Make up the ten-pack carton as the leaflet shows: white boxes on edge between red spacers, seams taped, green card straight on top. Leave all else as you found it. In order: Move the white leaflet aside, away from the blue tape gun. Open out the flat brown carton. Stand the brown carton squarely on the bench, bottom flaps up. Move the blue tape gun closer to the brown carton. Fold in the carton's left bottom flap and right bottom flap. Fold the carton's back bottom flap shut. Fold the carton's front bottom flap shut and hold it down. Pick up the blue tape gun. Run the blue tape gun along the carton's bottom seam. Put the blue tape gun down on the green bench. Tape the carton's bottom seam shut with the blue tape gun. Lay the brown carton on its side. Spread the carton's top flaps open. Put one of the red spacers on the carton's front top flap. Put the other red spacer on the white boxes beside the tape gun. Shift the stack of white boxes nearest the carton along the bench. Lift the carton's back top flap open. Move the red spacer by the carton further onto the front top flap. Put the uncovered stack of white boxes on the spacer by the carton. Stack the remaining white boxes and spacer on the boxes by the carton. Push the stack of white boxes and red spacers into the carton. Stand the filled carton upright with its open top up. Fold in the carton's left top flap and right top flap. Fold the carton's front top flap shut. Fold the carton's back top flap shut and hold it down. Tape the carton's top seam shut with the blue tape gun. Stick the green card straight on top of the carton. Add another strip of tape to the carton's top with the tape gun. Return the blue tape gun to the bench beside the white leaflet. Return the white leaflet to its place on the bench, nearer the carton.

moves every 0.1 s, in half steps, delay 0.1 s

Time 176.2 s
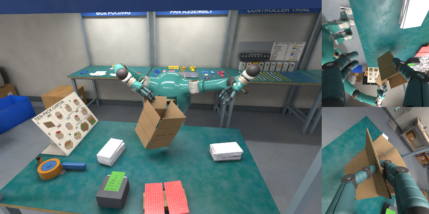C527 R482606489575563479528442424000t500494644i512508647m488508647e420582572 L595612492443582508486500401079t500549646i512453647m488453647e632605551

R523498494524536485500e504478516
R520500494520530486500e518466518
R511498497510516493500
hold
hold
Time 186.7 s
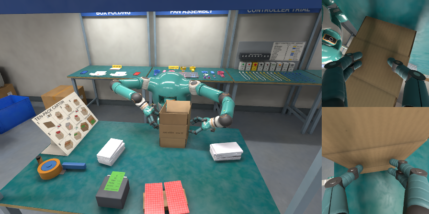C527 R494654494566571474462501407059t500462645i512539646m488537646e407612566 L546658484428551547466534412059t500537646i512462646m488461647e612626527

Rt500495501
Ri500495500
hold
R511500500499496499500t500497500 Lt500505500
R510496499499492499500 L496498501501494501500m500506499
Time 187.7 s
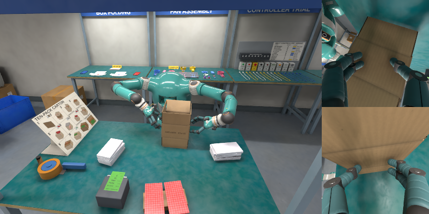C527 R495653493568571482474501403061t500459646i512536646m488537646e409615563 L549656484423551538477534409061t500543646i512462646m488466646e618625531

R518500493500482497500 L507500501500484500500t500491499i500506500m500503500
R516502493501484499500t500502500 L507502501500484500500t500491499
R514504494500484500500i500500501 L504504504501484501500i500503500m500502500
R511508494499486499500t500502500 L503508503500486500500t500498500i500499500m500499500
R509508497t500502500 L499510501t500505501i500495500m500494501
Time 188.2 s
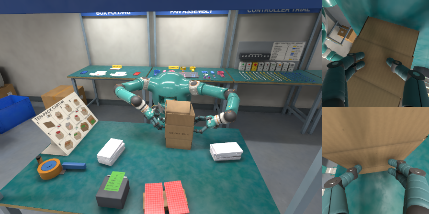C527 R498654491570571493489501401060t500460646i512536647m488537646e416618558 L551657484418550527491534407049t500534645i512468646m488468646e625623537

R507508501500496500500t500502500 L497510500501496499500t500507501m500493501
R507506501i500501500 Lt500508501m500493501
Lt500507501m500494501
hold
Lt500505500
R504502501t500497500i500505501m500504501 L499502501t500508500i500496500m500494500
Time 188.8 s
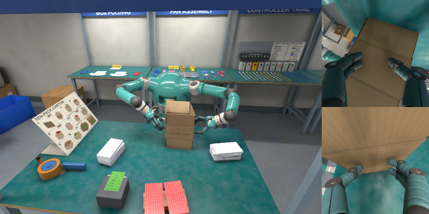C527 R498655491571570494491500400058t500462646i512537646m488537646e417620557 L552658484417551524494535406060t500538646i512463646m488461647e627623539

R497500503t500496500 L507498499t500509500
R486498506t500496500i500506501m500503500 L517496497
R476494504i500503500 L524494496t500501500m500501500
R475492503i500500499 L523494497t500497500m500503500
L516496499t500496500
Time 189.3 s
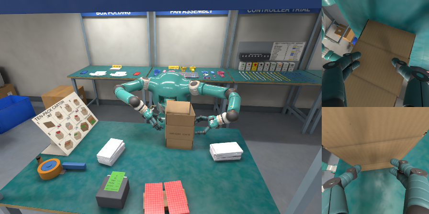C527 R494654492571570495492501400066t500458646i512542647m488541647e414620559 L556657483417551524494535406071t500546646i512459646m488457647e628623540

hold
R500500500 Lt500498500
hold
R499500499t500504500i500497500m500497500 Lt500496500i500503500m500504500
R501502493499502499500t500506500i500495500m500495500 L497500497499502501500m500503500
R504506490t500503500i500497500m500497500 L496500493497502500500t500488498i500509499m500509499
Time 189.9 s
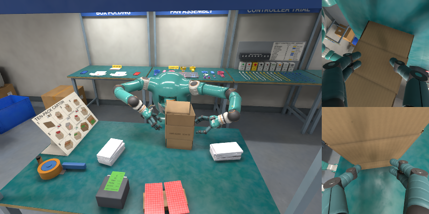C527 R493653491571570495492501400063t500459646i512540646m488540647e414620559 L557657483417550524493535406064t500541646i512460646m488460647e628623540

R503506492t500507499i500494500m500494500 L497500494499502499500t500497500i500502500m500503500
R501502496500502500500t500499500i500500501m500501500 Lt500501500m500501500
R501500501i500501500m500501500 Li500497501m500498500
Ri500502500 Lm500498500
Li500499500
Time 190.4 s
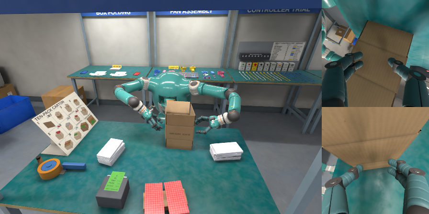C527 R494654490571570493490500400059t500461646i512537647m488537647e415620558 L556657482418551525492534406059t500538645i512463647m488463647e627623539

R501500499 L497500500
R513500499 L486500500
R525500500 L473500501
R531500500 L469500503
R531500500 L469500503
R524500502 L476498504
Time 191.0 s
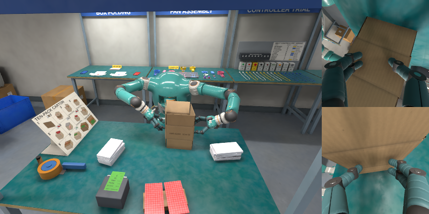C527 R498654490571570493490500401059t500461646i512537646m488537647e417620557 L552657482418551525493534406059t500538645i512463647m488462646e626623538

R518500502499498499500 L482500504499502501500
R514498503t500501500i500502501 L489500503
R510498504t500502500 L493500504m500498502
R506500503 L494500503t500498501
Ri500502501 Lm500498502
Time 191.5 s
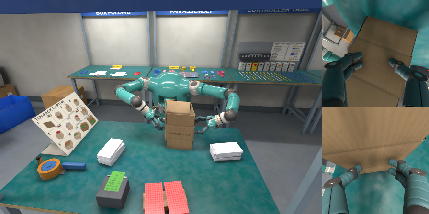C527 R498654490571570493490500400059t500460645i512537646m488537647e417620557 L552657482418552524493533406060t500540645i512463647m488464646e626623538

Ri500502501 Lm500498501
Lm500498501
hold
Ri500502501 Lm500498500
R507498501t500501501
R506494503499502499500 L494496503500504500500
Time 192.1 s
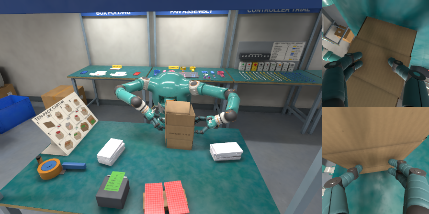C527 R498654490571570493490500401059t500462645i512538647m488537647e417620557 L552657482418552524493533406059t500538646i512463647m488462647e626623538

R506492503499504499500 L494492503500506500500
R506492503501504499500 L494492503500506503500t500501500
R507494504501504499500t500499500 L496494501500506503500
R507496504500504500500 L496496501500506500500
R506498506500504500500 L494498503500506500500
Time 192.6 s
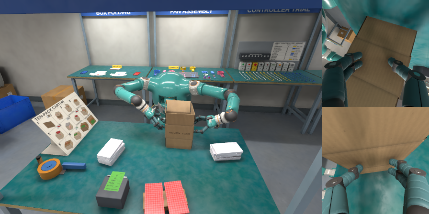C527 R498653491571570490486500401058t500462646i512539647m488537647e415619558 L552656482419551528489533406059t500538646i512463647m488462647e625624537

R504500504499506499500 L494500506500508500500
R506502503499506499500t500498500i500500499 L496502504499508501500
R506506503500504500500 L496506501499506501500t500501500
R506508503500504500500t500498499 L496508501501506501500m500499500
R506508503 L496508501t500502500
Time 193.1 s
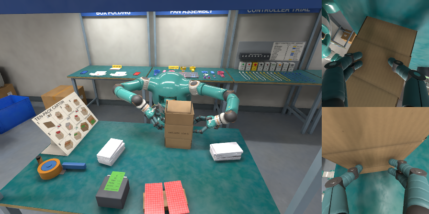C527 R498654491570570486481499402059t500461646i512538646m488537647e413619560 L552657483420551532484533407059t500538646i512463647m488462647e623624535

R504506501i500500501 L496506501500502500500
R504504501t500499500 L496504501
L496504501t500502500
hold
Rt500499501
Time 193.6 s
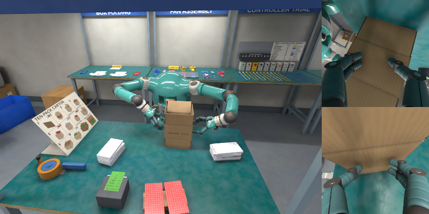C527 R498654492570570484479499402060t500461645i512538646m488537647e412619560 L552658483421551533483533407060t500539645i512463647m488461647e622625534

hold
Rt500496501i500502501m500504500 Lt500505500i500496500m500497500
R496500501t500495500i500503500 L506498500
R484498504t500495500 L517496497t500506500i500497500m500496500
R476494504t500499500 L524494496t500502500m500499500
R476492504 L524494496t500499500
R486496503 L516496499
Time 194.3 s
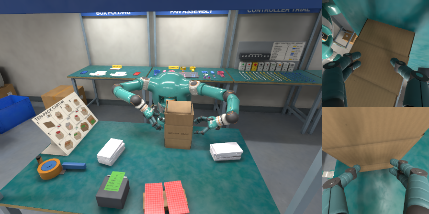C527 R495654492570570485480499402067t500456646i512541647m488541647e411619561 L555657482421551533482533407068t500544645i512459647m488458647e622625535

R494500500t500501500 L506498500
hold
hold
R500472500 L500456500
R500442500 L500414500
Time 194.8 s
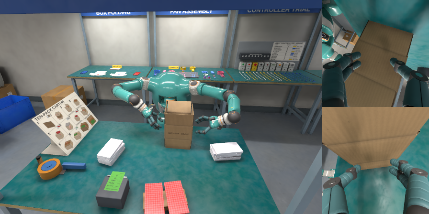C527 R494653492570570485480499402066t500458646i512541647m488541647e410619562 L557656482421551534482533407067t500543645i512459647m488458647e623625535

R500430500e510462501 L500398500
R501436501 L500406500
R500460500 L500442500
hold
L500500500
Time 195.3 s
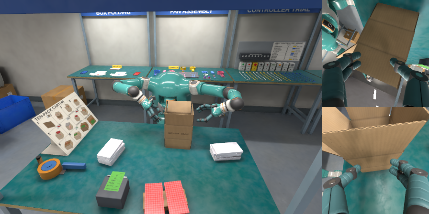C527 R494638493570570485480499402066t500458646i512541647m488541647e412612562 L557634482421551533482533407067t500543645i512459647m488458647e620618534

hold
hold
R500490500e501512496 L500490500e500494503
R500476500e504520493 L500476500e499490499
R500462500e509510492 L500460500497500500500e497480500
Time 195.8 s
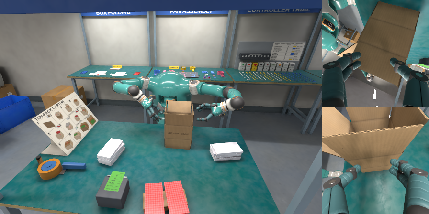C527 R494637493570570485480499402066t500458646i512541647m488541647e412613562 L557632482421551533482533407067t500543645i512459647m488458647e620617534

R501450501e513500493 L501450501e496476499
R501446501e517492492 L500444503e492470497
R500454500499500501500e516486496 L500456500e492470497
R500460500e513482499 L499460499e492468497
R500456500e514476500 L500456500e492464500
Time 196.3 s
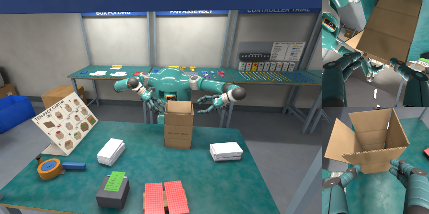C527 R494623493570570485480499402066t500458646i512541647m488541647e415612560 L557619482421551533482532407067t500543645i512459647m488458647e618610533

R500454500e514474500 L500454500e489460500
R500464500e513480501 L500464500e493466501
R500470500e514482500 L500468500e493470501
R500470500e516484502 L500470500e492470500
R501478499e518490502 L499476499e490472501
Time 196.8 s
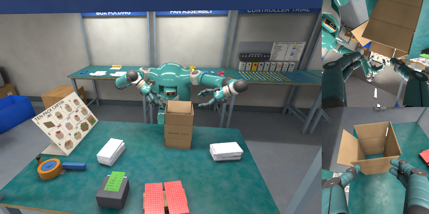C527 R493612493570570484480499402066t500458646i512541647m488541647e419606560 L557608483421551533482533407067t500543645i512459647m488458647e616600533

R500494497501500499500e518502502 L499494499501500499500e490484501
R500506497e511510500 L500504497
Re504508499 L500506497
hold
hold
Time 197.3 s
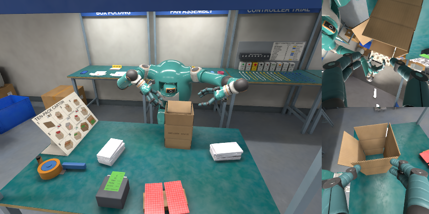C527 R493612492570570485480500402066t500458646i512541647m488541647e423606560 L556607482421551533483534407067t500543645i512459647m488458647e614597533

hold
B500499501
B500497503
B501494505
B502491508
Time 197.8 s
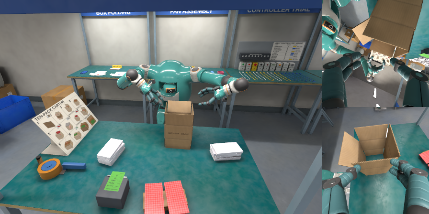C527 R494611492570570485480499402066t500458646i512541647m488541647e422606560 L557607482421551533483533407067t500543645i512459647m488458647e614597534

B502488511
B502486513
B503483515
B503480518
B503478520
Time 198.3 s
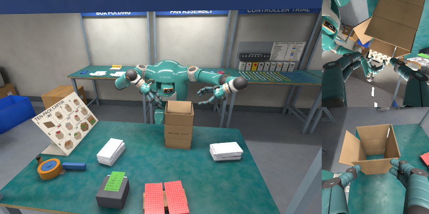C527 R493611492571570489485499401066t500458646i512541647m488541647e419606556 L557606485419551529488533406067t500543645i512459647m488458647e612597539

B504476522
B505473524
B505471527
B505469529
B506467530
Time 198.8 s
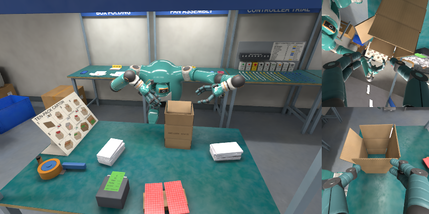C527 R492611491572570496494499400066t500458646i512541647m488541647e412606548 L556606490417551521496533406067t500543645i512459647m488458647e606597548

B506466530
B506465532
B506464533
B507463534
B507463534
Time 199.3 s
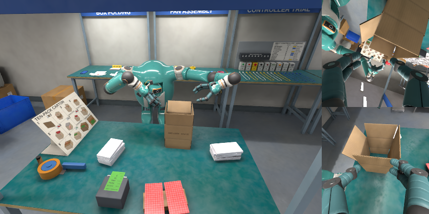C527 R490611489572570504507499400066t500458646i512541647m488541647e405606537 L554606496415551511508533406067t500543645i512459647m488458647e597597560

B507461535
B507461536
B507461536
B506462535
B506462534
